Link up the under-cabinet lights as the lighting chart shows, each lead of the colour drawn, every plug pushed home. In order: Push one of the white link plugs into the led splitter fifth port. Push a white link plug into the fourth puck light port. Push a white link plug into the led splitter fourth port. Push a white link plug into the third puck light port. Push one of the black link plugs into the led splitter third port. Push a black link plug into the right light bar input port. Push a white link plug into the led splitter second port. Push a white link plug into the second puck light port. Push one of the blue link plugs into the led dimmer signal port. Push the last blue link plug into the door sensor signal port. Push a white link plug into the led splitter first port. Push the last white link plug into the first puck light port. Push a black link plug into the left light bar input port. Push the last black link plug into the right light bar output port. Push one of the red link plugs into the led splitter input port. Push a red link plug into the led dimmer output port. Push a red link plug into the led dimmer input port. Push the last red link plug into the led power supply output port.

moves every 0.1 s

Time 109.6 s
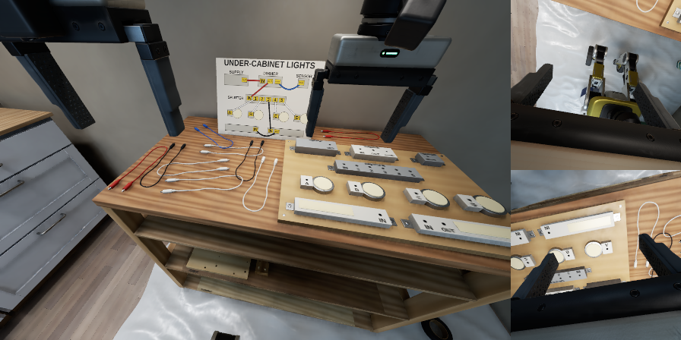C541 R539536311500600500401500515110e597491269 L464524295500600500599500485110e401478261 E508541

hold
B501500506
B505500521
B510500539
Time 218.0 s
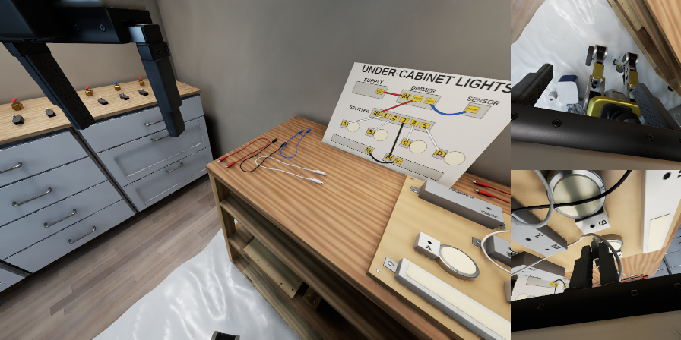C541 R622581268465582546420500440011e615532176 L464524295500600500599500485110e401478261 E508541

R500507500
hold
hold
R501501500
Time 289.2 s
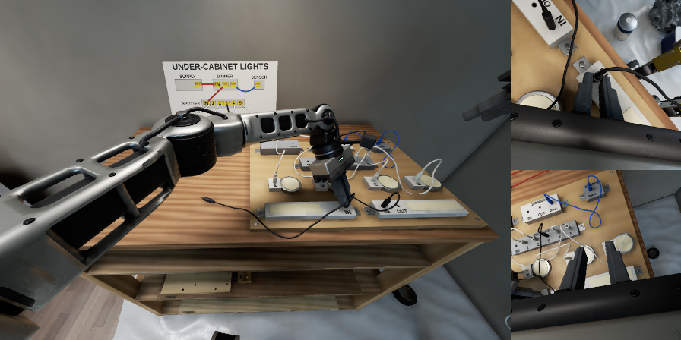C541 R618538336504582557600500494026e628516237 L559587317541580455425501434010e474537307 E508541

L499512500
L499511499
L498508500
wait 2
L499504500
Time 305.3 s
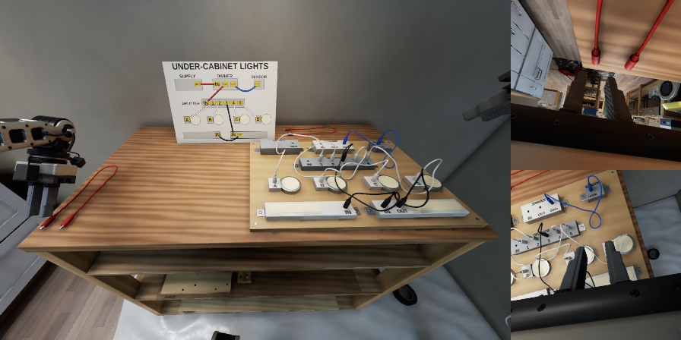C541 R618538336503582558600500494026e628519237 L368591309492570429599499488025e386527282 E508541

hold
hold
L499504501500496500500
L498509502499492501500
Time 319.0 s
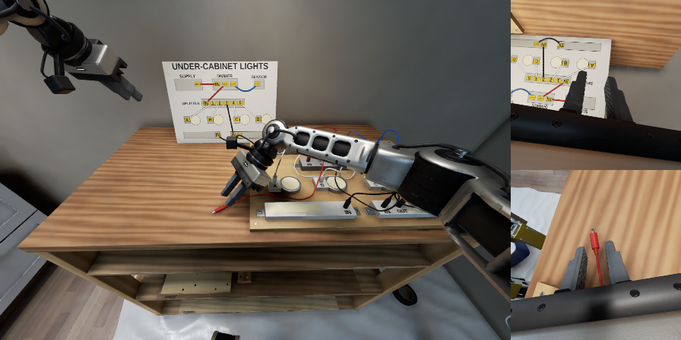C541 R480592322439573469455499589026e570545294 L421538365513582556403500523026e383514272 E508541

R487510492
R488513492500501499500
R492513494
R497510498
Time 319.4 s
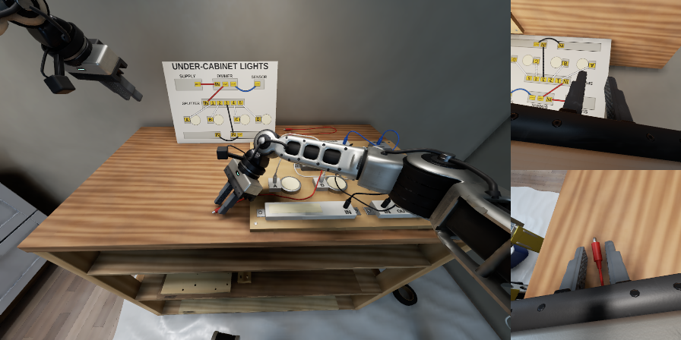C541 R476596319439574470456500590026e568547294 L421538365513582556403500523026e383514272 E508541

hold
R500502500
hold
R500500500500500500474
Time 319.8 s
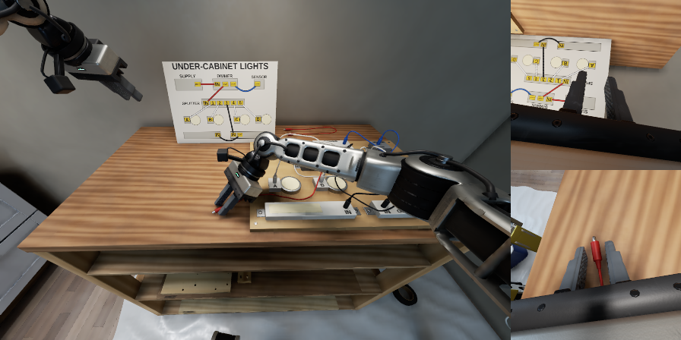C541 R476597319439574470456500590021e567548294 L421538365513582556403500523026e383514272 E508541

hold
hold
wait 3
R501495501
R503489500500499499500
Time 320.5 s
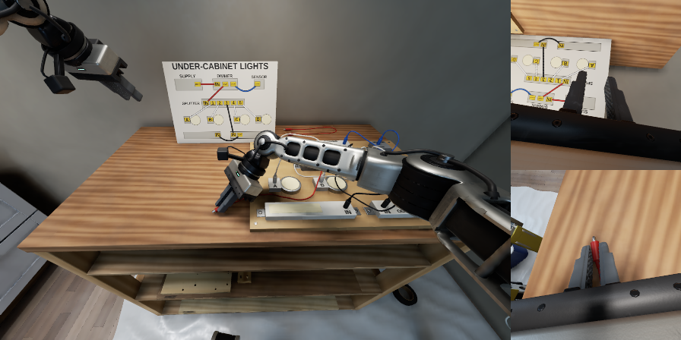C541 R476596319439574470456500590011e568548294 L421538365513582556403500523026e383514272 E508541

R506478499502497497500
R510467497503495495500
R517457496505492491500
R523451495506490489500
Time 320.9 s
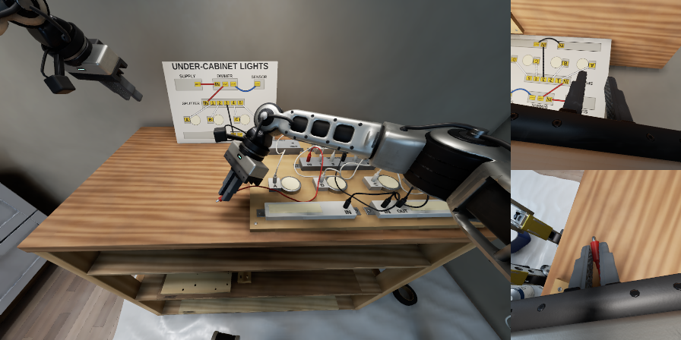C541 R482581318450581470448499585011e570538295 L421538365513582556403500523026e383514272 E508541

R528448497508489487500e504452499
R533449500509488487500
R539452505509487487500
R543455510510487487500
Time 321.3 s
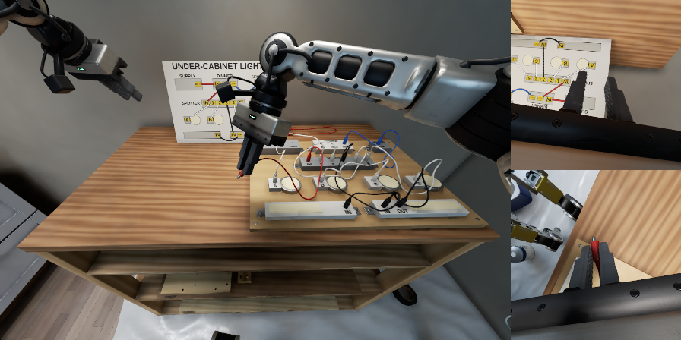C541 R497559319471592475433500575011e572519293 L421538365513582556403500523026e383513272 E508541

R547460515511487488500
R551465519511488488500
R553471524512488489500
R554476527513487489500
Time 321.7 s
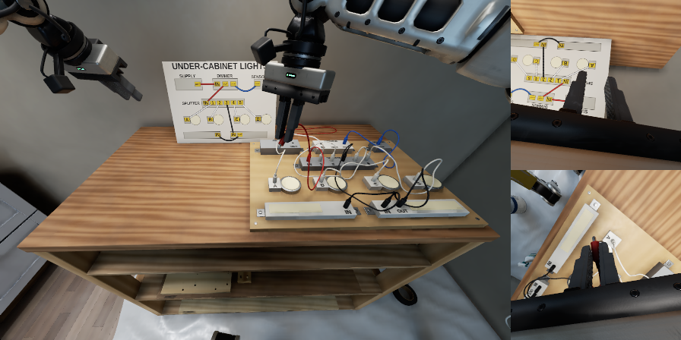C541 R518545328490599488421499561011e577508289 L421538365513582556403500523026e383513272 E508541

R555482531513487490500
R555487534513488491500e516489490
R555493537514488491500
R553498538515488492500
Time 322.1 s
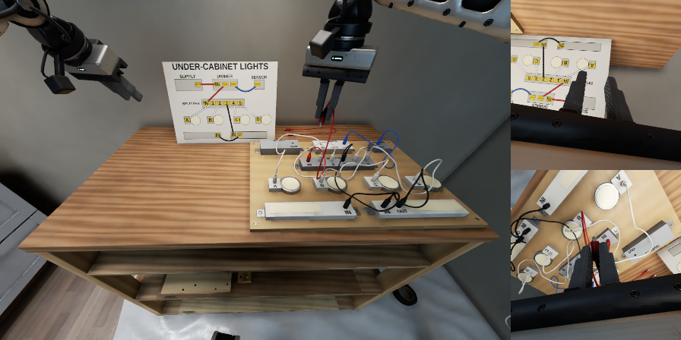C541 R542541342504600508411500545011e584504285 L421538365513582556403500523026e383514272 E508541

R551503540515488493500
R550508542515488493500
R547515543516488494500
R542520544516488495500
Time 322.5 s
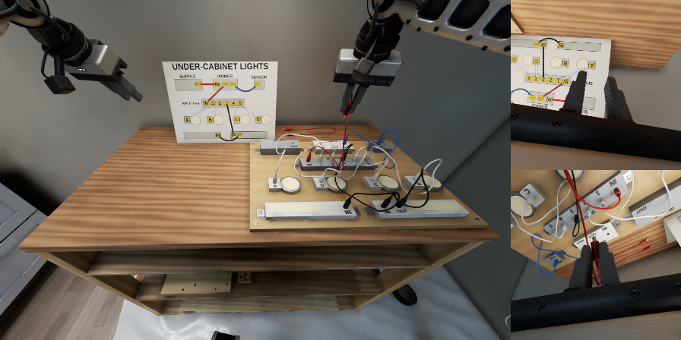C541 R563545360509595531404500529011e592507282 L421538365513582556403500523026e383514272 E508541

R537527544516487496500
R531532544517487497500
R523539542517488497500
R515544539517488498500
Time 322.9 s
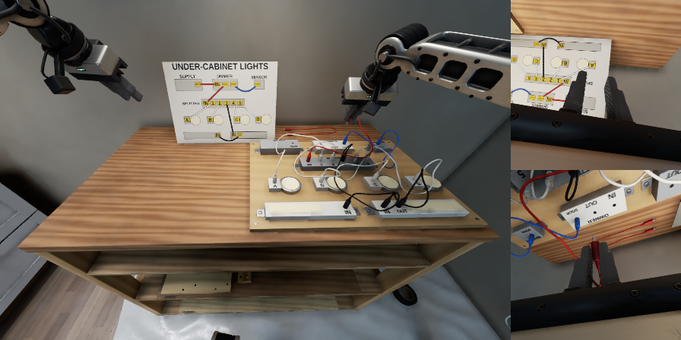C541 R575559378506585553401501511011e598518282 L421538365513582556403500523026e383514272 E508541

R507546533515489499500
R502545527513490500500
R498540518510493501500
R496533510506496501500
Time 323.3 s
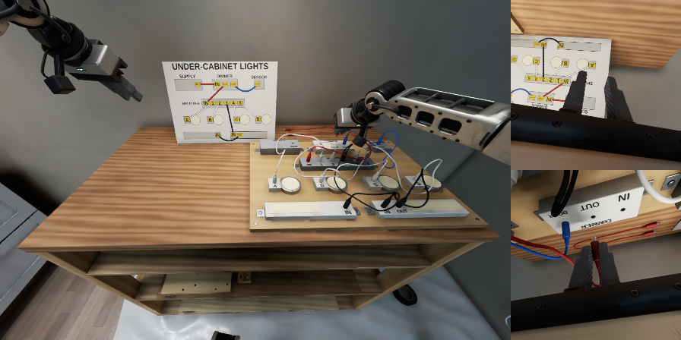C541 R576577388499575567400500498011e599530283 L421538365513582556403500523026e383514272 E508541

R497523505503498501500
R498514502
hold
R499502499
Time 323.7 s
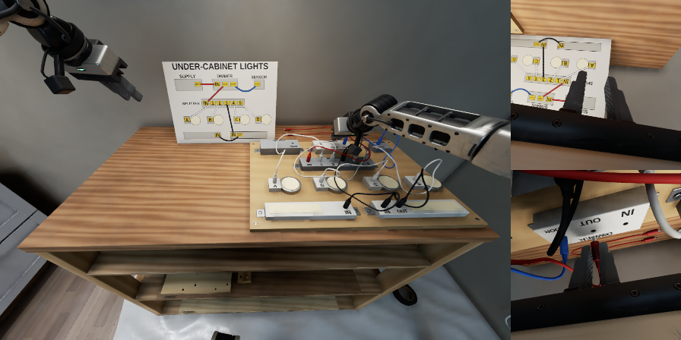C541 R576582389498573568400500497011e598534283 L421538365513582556403500523026e383514272 E508541

hold
hold
hold
hold
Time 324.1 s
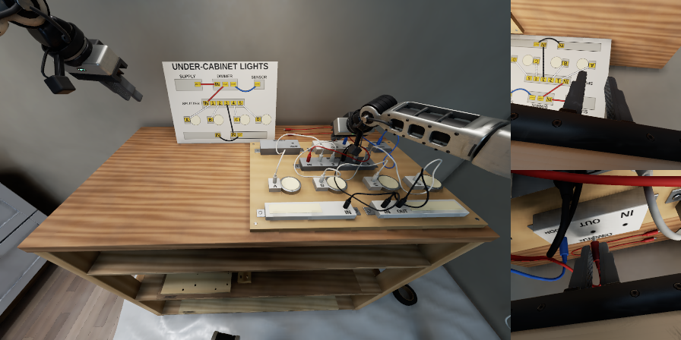C541 R576582389498573568400500497011e599534283 L421538365513582556403500523026e383514272 E508541

hold
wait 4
R500501500
R500502500501500500500
R500504500
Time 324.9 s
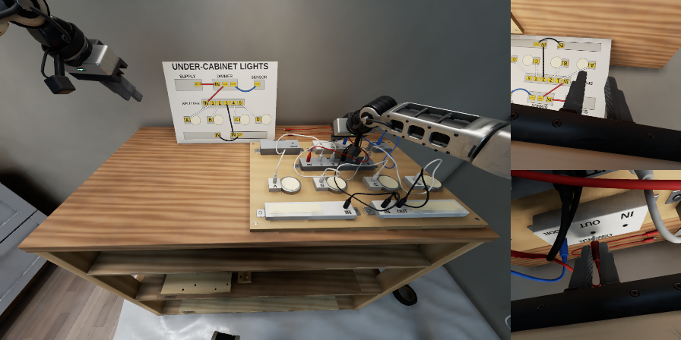C541 R575582389498573568400500497011e599534283 L421538365513582556403500523026e383514272 E508541

R500506500501500499500
R500508500
R500509500
R500511499
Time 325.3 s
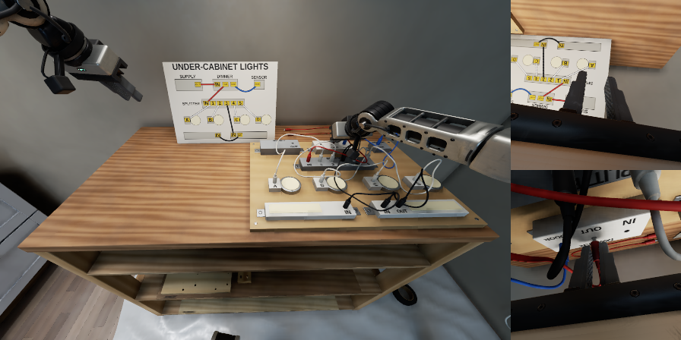C541 R576585389499572569400501497011e599535283 L421538365513582556403500523026e383514273 E508541

R501515498
R501517498
R501518498
R501517498497500500500
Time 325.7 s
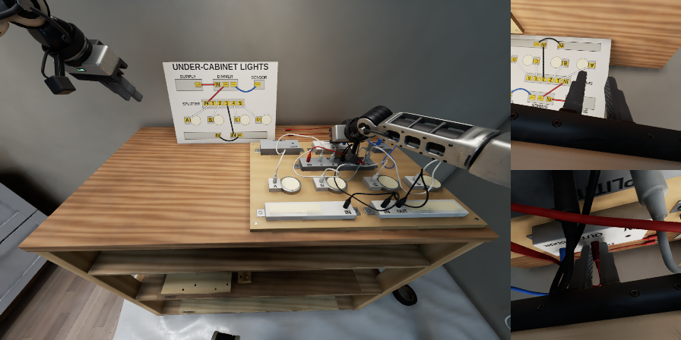C541 R576586389498570571400500497011e599536283 L421538365513582556403500523026e383514273 E508541

hold
hold
R500507499
R500502500497500500515
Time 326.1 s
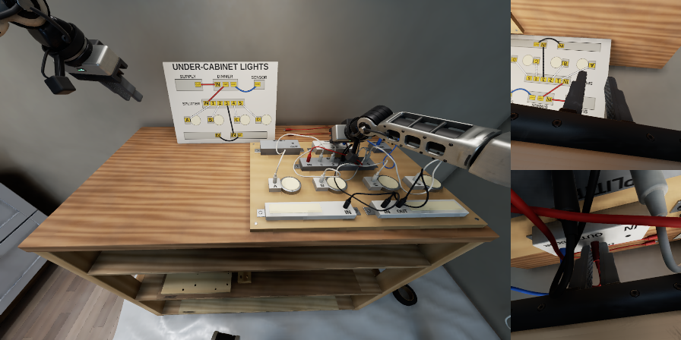C541 R576586389498571570400500497011e599536283 L421538365513582556403500523026e383514272 E508541

R500501500
hold
hold
hold
hold
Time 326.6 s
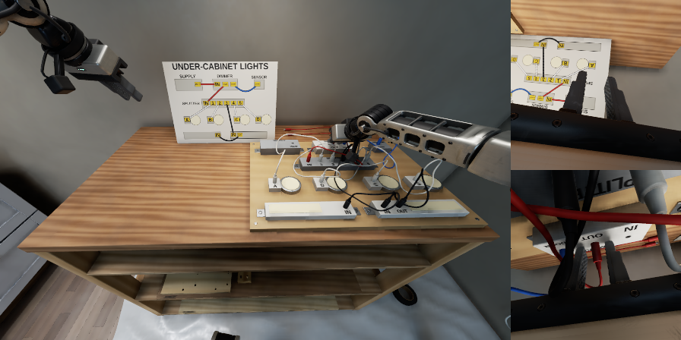C541 R575586389498572569400500497026e599536283 L421538365513582556403500523026e383514272 E508541

R500495497
R500490494
R501484490
R501479487499501500500e511484492 Le500500500
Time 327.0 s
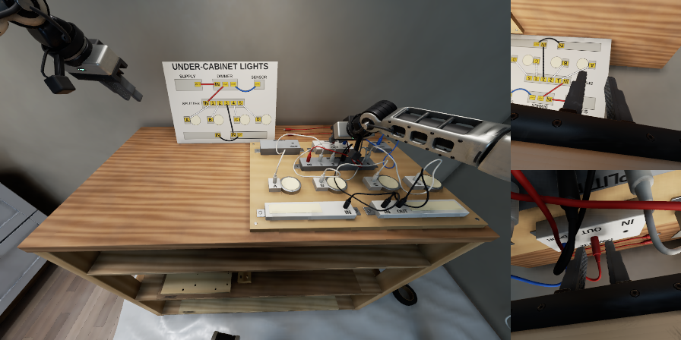C541 R576583386498572569400500497026e601534281 L421538365513582556403500523026e383514272 E508541

R502474485498503500500
R502471484497507500500
R504473484494514500500
R507475485491521501500
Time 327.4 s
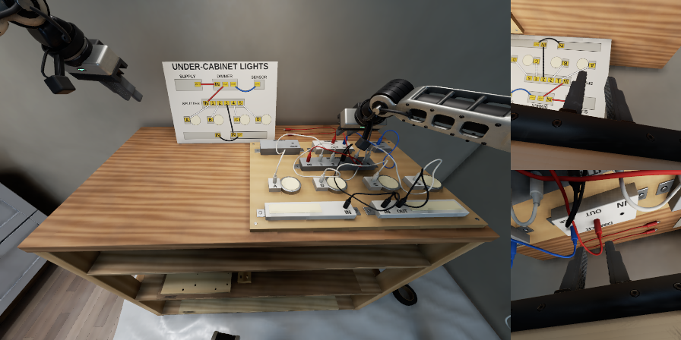C541 R577571380506575565400500509026e604526278 L421538365513582556403500523026e383514272 E508541

R509477486488527503500
R511478485487532504500
R512480483487533506500
R512481481487533507500
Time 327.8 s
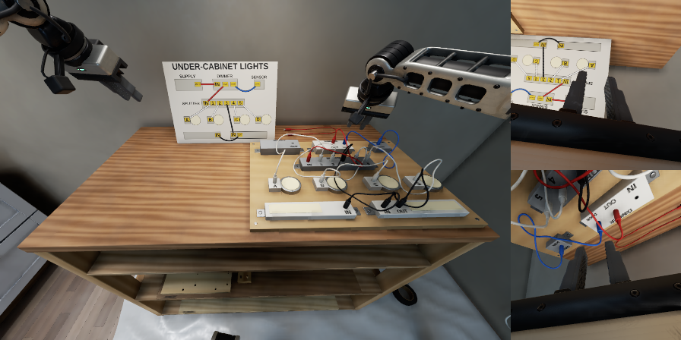C541 R581562373525586544413500550026e597518283 L421538365513582556403500523026e383514272 E508541

R513482481488534509500
R512483480490534510500
R513484480491533511500
R513485480492533512500
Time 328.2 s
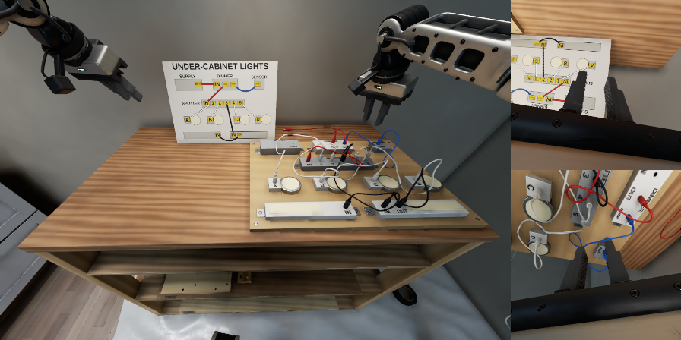C541 R587554364526595516448500586026e589514286 L421538365513582556403500523026e383514272 E508541

R513486481494533513500
R513486481496533513500
R513486482498533514500
R514487482500533514500
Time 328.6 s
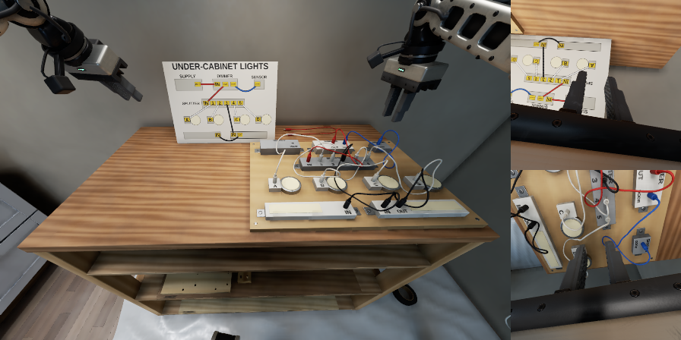C541 R592548356510600500495500600026e587512286 L421538365513582556403500523026e383514272 E508541

R514488483501533514500
R514488483503533514500
R514488484505534513500
R515489485506534513500
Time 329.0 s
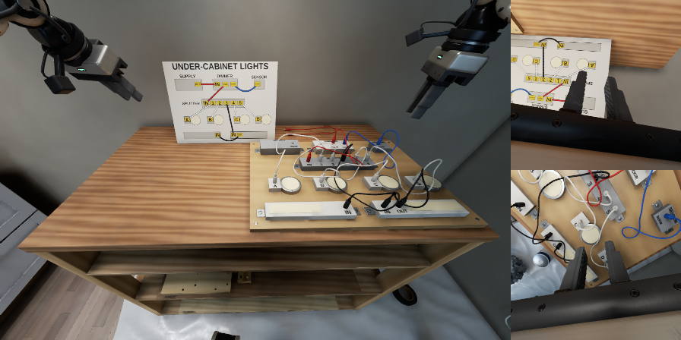C541 R598543349490599505544500590026e601512278 L421538365513582556403500523026e383514272 E508541

R516489486508533512500
R517490486509533511500
R518491486511534510500
R520492487512534508500
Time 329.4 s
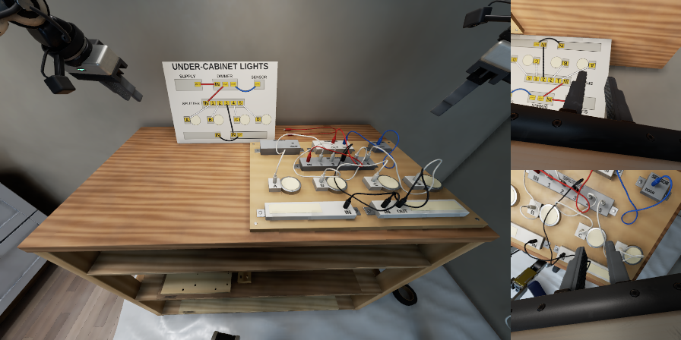C541 R606538343481595526581500558026e616516263 L421538365513582556403500523026e383514272 E508541

R521495487512533507500
R520497487513533505500
R519501488512530503500
R516503490511526502500e512507468
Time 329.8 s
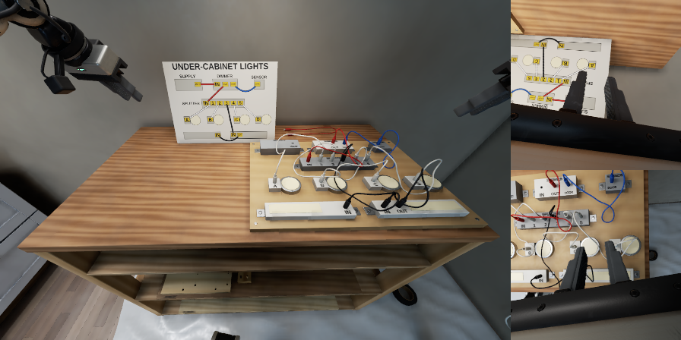C541 R614537338493586550599500514026e626521245 L421538365513582556403500523026e383514272 E508541

R511504493508519501500
R507503496505512501500
R504502499
hold
